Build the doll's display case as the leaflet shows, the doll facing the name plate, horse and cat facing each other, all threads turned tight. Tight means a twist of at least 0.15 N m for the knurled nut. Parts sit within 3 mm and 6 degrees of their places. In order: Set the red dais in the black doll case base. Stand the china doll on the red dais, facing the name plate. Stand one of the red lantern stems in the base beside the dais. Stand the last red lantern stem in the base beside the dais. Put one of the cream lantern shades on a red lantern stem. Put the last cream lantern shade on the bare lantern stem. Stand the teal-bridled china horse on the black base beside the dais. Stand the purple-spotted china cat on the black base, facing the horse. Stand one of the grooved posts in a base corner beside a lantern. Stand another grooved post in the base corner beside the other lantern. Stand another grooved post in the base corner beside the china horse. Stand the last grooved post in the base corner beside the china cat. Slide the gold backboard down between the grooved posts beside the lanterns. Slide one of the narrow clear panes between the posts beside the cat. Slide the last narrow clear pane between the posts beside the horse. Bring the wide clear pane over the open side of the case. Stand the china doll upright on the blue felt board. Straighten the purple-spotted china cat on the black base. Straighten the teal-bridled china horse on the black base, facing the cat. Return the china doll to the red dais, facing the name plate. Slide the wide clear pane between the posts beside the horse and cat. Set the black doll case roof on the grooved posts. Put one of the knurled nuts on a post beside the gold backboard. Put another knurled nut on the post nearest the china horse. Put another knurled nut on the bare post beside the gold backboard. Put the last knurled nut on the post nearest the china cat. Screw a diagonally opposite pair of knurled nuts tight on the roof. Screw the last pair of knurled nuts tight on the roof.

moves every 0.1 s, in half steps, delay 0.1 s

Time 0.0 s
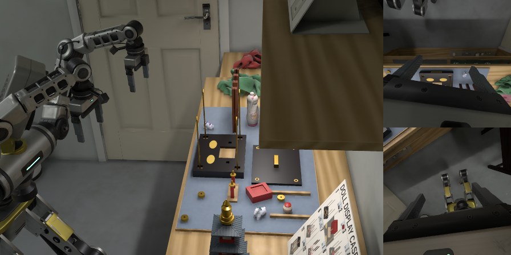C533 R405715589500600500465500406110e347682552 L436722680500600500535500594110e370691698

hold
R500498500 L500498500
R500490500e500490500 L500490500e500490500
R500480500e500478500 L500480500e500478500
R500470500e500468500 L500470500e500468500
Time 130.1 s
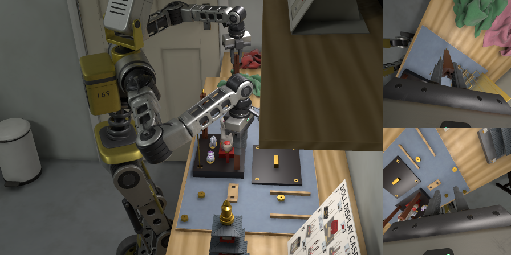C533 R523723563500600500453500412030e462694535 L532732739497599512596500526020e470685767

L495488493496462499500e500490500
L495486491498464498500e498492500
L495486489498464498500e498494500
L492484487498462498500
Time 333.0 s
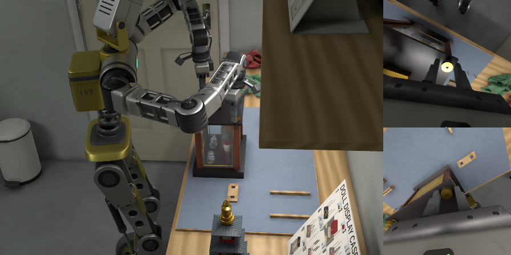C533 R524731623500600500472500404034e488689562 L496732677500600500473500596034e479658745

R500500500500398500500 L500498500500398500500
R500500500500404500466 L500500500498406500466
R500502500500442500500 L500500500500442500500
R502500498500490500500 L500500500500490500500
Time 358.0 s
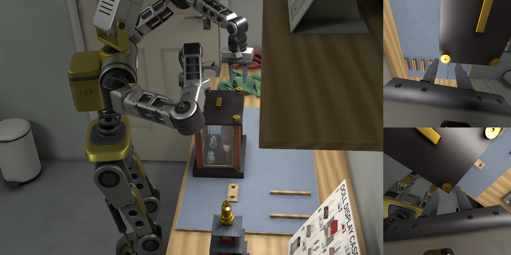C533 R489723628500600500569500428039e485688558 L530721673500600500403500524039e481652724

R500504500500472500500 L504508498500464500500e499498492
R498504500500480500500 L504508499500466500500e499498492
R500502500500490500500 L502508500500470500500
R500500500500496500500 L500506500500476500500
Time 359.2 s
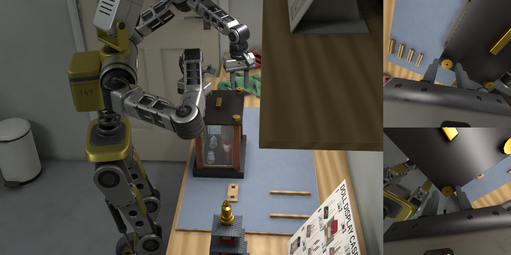C533 R489730628500600500584500445039e484691557 L531730673500600500401500484039e483655722

hold
hold
R500500500500500500461 L500500500500500500461
hold
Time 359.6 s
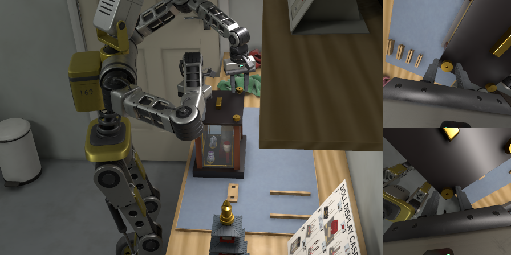C533 R489731628500600500584500445039e484692557 L531731673500600500401500484039e483655722

hold
hold
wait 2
R500500500500544500500 L500500500500544500500
R500500500500588500500 L500500500500588500500e506514513
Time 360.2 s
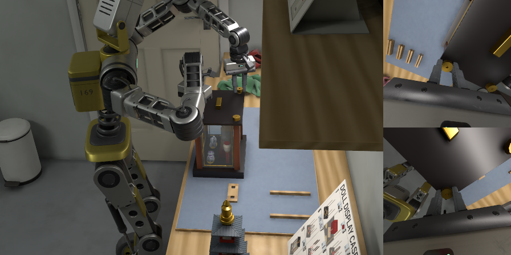C533 R489731628500600500584500445024e484692557 L531731673500600500401500484023e483655722

R500500500500602500500 L500500500500602500500
R500500500500604500500 L500500500500604500500
R500500500500604500500 L500500500500604500500e506516513
R500500500500604500500 L500500500500604500500
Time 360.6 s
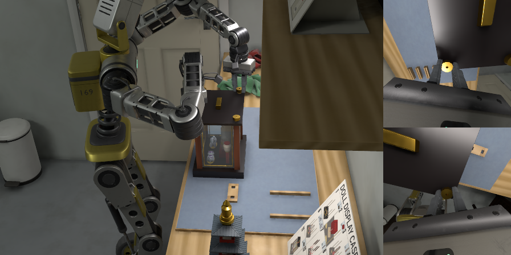C533 R489731628500600500517500401024e484690557 L531731673500600500422500562023e485660726

R500500500500604500500e498486496 L500500500500604500500
R500500498500604500500 L500500500500604500500
R500500498500604500500 L500500500500604500500e505514505
R500500498500604502500 L500500500500604500500
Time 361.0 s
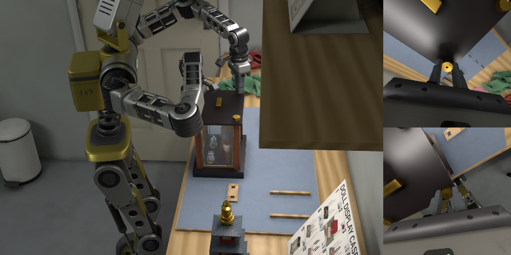C533 R489731628500600500450500413024e484688557 L531731673500600500480500598023e486663728

R500500498500604502500 L500500500502604500500
R500500498500604500500 L500500500502604500500e504512503
R499500496500604500500 L500500500500604500500
R499500496500604500500 L500500500500604500500
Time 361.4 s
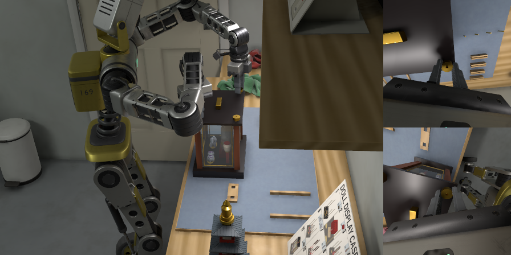C533 R489732628500600501403500475024e483687557 L531731673500600500556500583023e487667730

R498500496498604502500e498486498 L500500500502604500500e504512501
R498500496498602502500 L500500500500604500500
R498500496498602502500 L500500500500604500500
R498500496500604502500 L500500498500604500500e502512502
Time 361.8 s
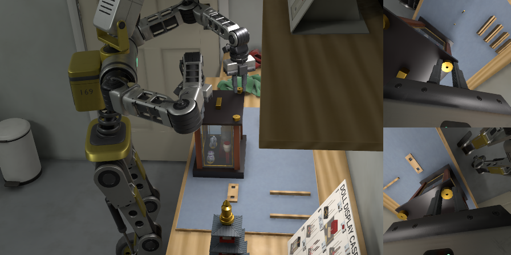C533 R490732628500600501414500551024e483685556 L531731673500600500598500518023e488670731

R498498496500604502500 L500500498500604500500
R496498499500604502500 L500500498500604500500e502508500
R496498499498604502500 L500500500500604500500
R496498499500604502500e498488502 L498500500500604500500
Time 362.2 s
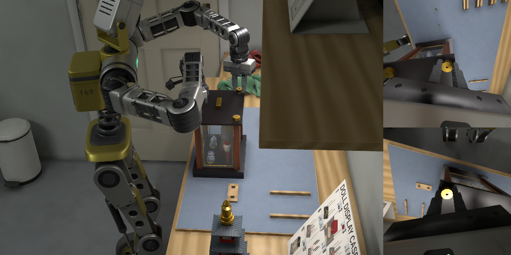C533 R490732628500600500486500599024e483684556 L531731673500600500576500435023e489673731

R496498499500604502500 L498500500500604500500
R496498499500604502500 L498500500500604500500e502508500
R496498499500602502500 L498500500500604500500
R496498501500596502500e498488502 L498500500500598500500
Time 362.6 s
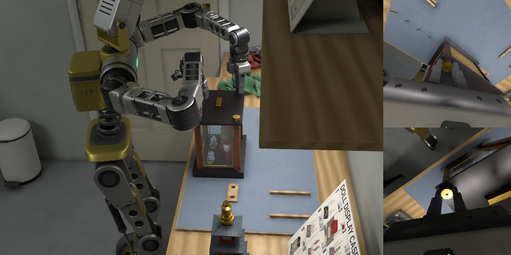C533 R490732628500600500553499585024e482682556 L531731673500600500517500401023e489675732

R496498501500560500500 L498500500500560500500
R496498501500520500500 L498500500500520500500
hold
hold
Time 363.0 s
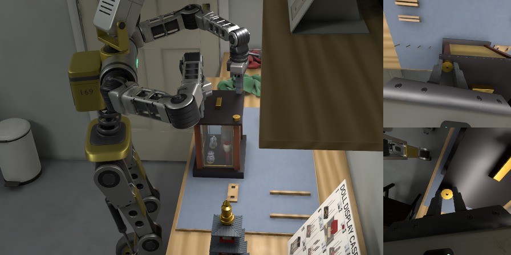C533 R490732628500600500585499553024e482680556 L531731673500600500471500404023e490676732

R498498500500498502510 L498500500500500500511
R498498500500490500500 L498500500500492500500
R498498500500454500500 L498500500500456500500
R498500500500418500500 L500500500500420500500e498488498
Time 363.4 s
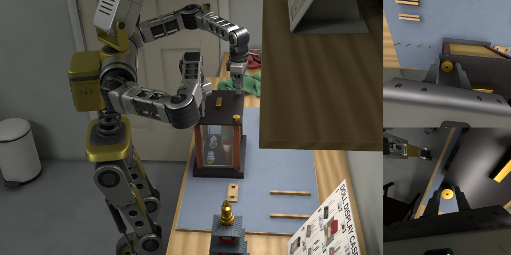C533 R489731628500600500576500565034e482681556 L530731673500600500484500401034e490676732

R500502500500402500500 L502500500500404500500
R500500500500398500500 L502498500500402498500
R500500500500398500500e502504502 L500498500500402500500e496486499
R500500502500398498500 L500500500500402500500
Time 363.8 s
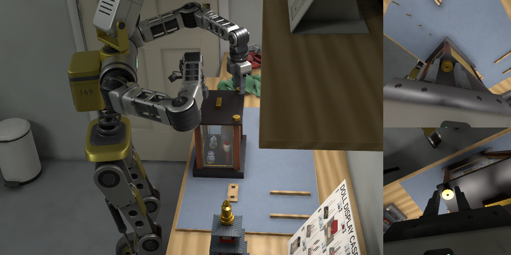C533 R489731628499600500520500598034e482683556 L531731673500600500547500412034e489675732

R500500500500398498500 L500500498500400500500
R500500500500398500500 L500500500500400500500
R500500500500398500500 L500500500500402500500e498486496
R500500500500398500500 L500500500500402500500
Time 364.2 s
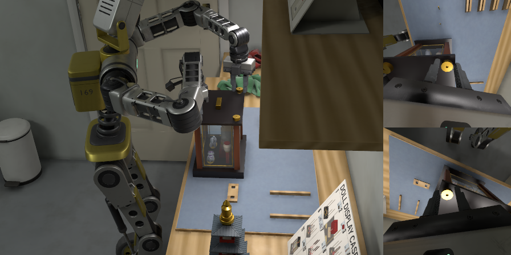C533 R489731628500600500437500578034e483685556 L531731673500600500597500477034e489671731

R500500500500400500500 L500500500500402500500
R500500500500400500500e500502500 L500500500500402500500e496486497
R500500500500398500500 L500500500500402500500
R500500498500398500500 L500498500500402500500e496486497
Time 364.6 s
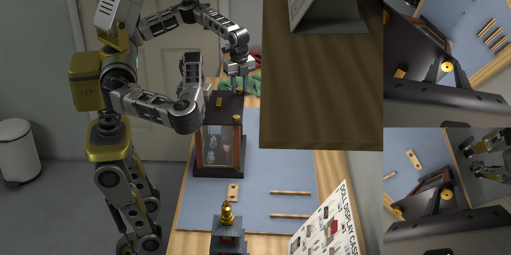C533 R489731628500600500402500521034e483686557 L531731673500600501591500541034e488669730

R500500500500398500500 L500500500500402500500
R500500500500398500500 L500500500500400500500e495484495
R500500500500398500500 L500500500500400500500
R500500500500398500500 L500500500500402500500e495484493
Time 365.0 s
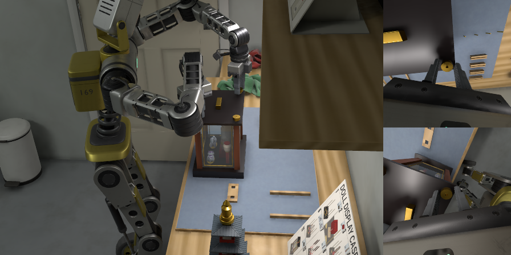C533 R489731628500600500416500446034e483688557 L531731673500600501538500593034e487666729

R500500500500400500500 L500500500500402500500
R500500500500400500500e500502500 L500500500500402498500e493482495
R502500500500398500500 L500500500500402498500
R500500500500398500500 L500500500498402500500e493480491
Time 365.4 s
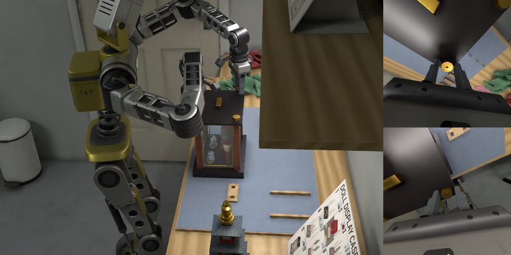C533 R489731628500600500477500403034e484689557 L531731673501600501464500593034e486663728

R500500500500398500500 L500500500498402500500
R500500500500398500500 L500498500500402500500
R500500500500398500500 L500500500500402500500
R500500500500406500465e500502500 L500500500500408500466e492482487
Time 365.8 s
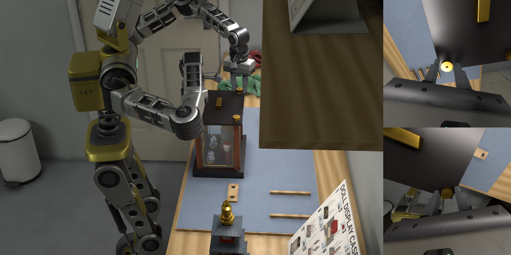C533 R489731628500600500560500420034e484692557 L531731673500600500406500535034e485659725

R500500500500442500500 L500500500500444500500
R500500500500488500500 L500498500500490500500
R500500500500542500500 L500498500500542500500
R500500500500584500500 L500498500500582500500
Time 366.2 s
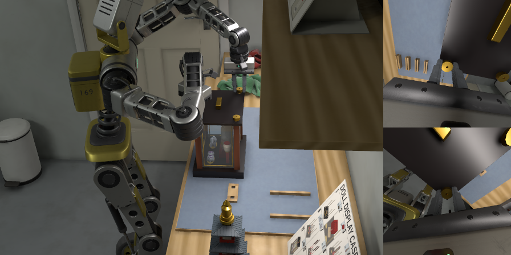C533 R489731628500600500569500427023e484691557 L531731673500600500403500525023e484658725

R500500500500600500500 L500498500500600500500e505514511
R500500500500602500500 L500498500500602500500
R500500500500602500500 L500498500500602500500
R500500500500602500500e498488496 L500498500500602500500e505516509
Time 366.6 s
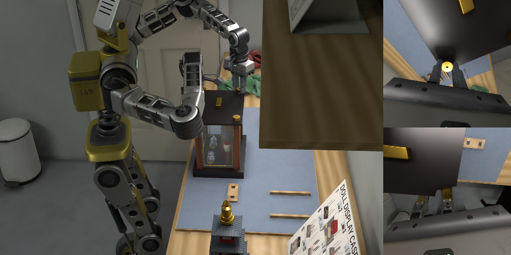C533 R489731628500600500499500400023e484690557 L531731673500600500448500585023e486662727

R500500498500602500500 L500498500500602500500
R500500498500602500500 L500498500500602500500
R500500498500604500500 L498498500500602500500e505514507
R500500498500604500500 L498498500500602500500
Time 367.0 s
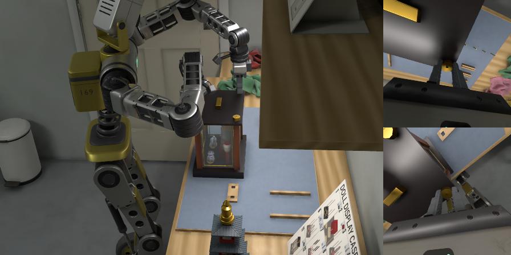C533 R489731628500600500436500423023e484689557 L531731673500600500513500599023e487665729

R500500498500602500500 L500498500500602500500e504512503
R499500496500602500500 L500498500500602500500
R499500496500602500500e496488497 L500498500500602500500
R499500496500602502500 L500498500502602500500
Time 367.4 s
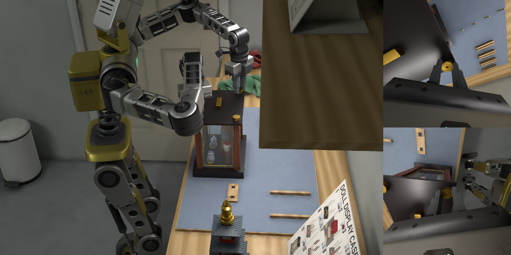C533 R489732628500600500400500491023e484687557 L531731673500600500579500561023e488668730

R498500496500602502500 L500498500502602500500e502508502
R498500496498602502500 L500498500500602500500
R498500496498602502500 L500498500500602500500
R498500496500604502500 L500498500500602500500e502508502
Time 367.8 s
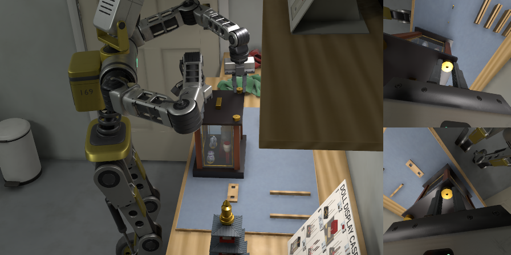C533 R490732628500600500422500563023e483685556 L531731673500600500599500488023e488671731

R496500497500604502500 L500498500500602500500
R496500499500602502500 L500498500500602500500
R496500499500602502500e498486498 L500498500500602500500e500508502
R496498499500602502500 L500498500500602500500
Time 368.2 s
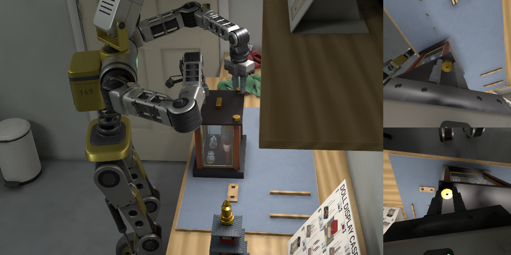C533 R490732628501600500490500600023e483684556 L531731673500600500562500422023e489674732

R496498499500602502500 L500498500500602500500
R496498499500602502500 L500498500500602500500e500506502
R496498501500602502500 L500498500500602500500
R496498501500594502500 L500498500500596500500
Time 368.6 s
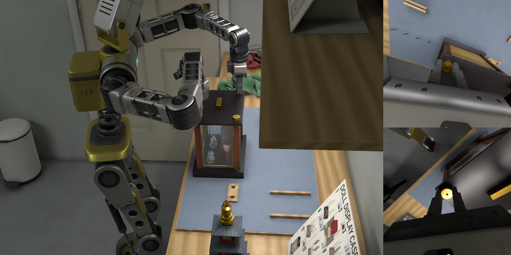C533 R490732628501600500563500578023e482682556 L531731673500600500489500401023e489676732

R496498501500558502500 L500498500500560500500
R496498501500520502500
hold
hold
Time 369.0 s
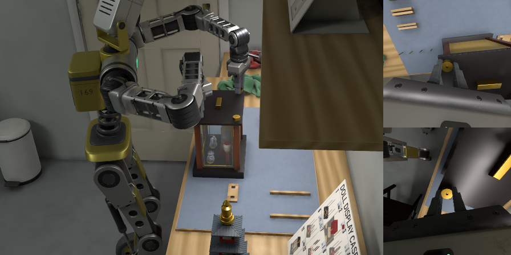C533 R490732628500600500587500550023e482681556 L531731673500600500454500411023e490678732

R496498501502498502511 L500498500500498500511
R496498501500490502500 L500498500500490500500
R498500500500454500500e500498500 L498500498500454500500e498488498
R500502502500416500500 L500502498500418500500
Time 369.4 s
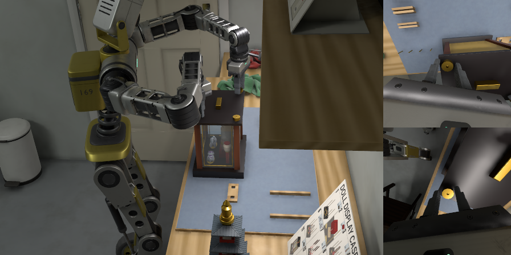C533 R489731628500600500582500557034e482681556 L531731673500600500461500408034e490677732

R500500500500400500500 L500500500500402500500
R500500500500398500500 L500500500500398500500e498490498
R502500500500398500500 L500500500500398500500
R500500500500398500500 L500500500500398500500
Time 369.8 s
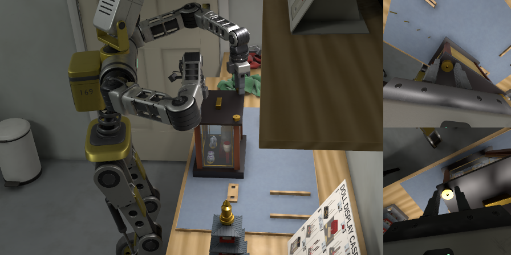C533 R489731628500600500512500599034e483683556 L531731673500600500543500410034e489675732

R500500500500398500500e500502500 L500500500500398500500e498488498
R500500500500398500500 L500500500500398500500
R500500500500398500500 L498498500500398500500e498486496
R500500500500398500500 L498500500500398500500
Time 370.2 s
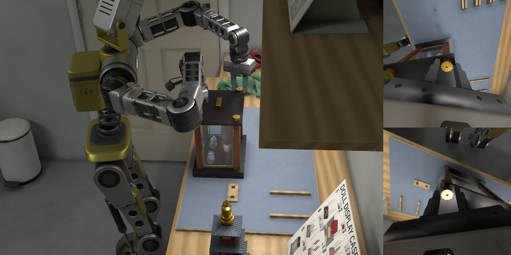C533 R489731628500600500447500585034e483684556 L531731673500600500590500457034e489673731

R500500500500398500500 L500500500500398500500e497486494
R500500500500398500500 L500500500500398500500
R500500500500398500500 L500500500500398500500
R500500500500398500500e500502498 L500500500500398500500e497484494
